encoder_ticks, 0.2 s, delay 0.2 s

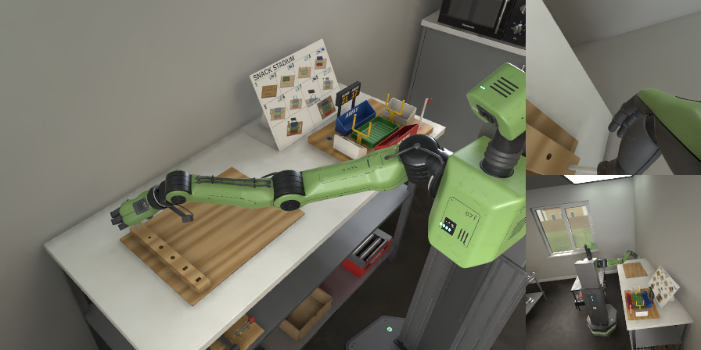R joints 62 35 39 -54 -35, 678 -617 984, -2 -65 -76, 100 -5 1, 44, tips 15 17 124, 21 76 126, 4 76 126, -12 76 121. Torso joints 658. Base. Camera 907 323 1917, -44 -62 -65, -81 59 0
2752,2441,2497,1431,1649,44,15,17,124,21,76,126,4,76,126,-12,76,121,658,0,0,2048

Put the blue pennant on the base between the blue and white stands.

2777,2467,2429,1477,1632,44,15,17,125,21,76,126,4,76,126,-12,76,121,658,0,0,2048
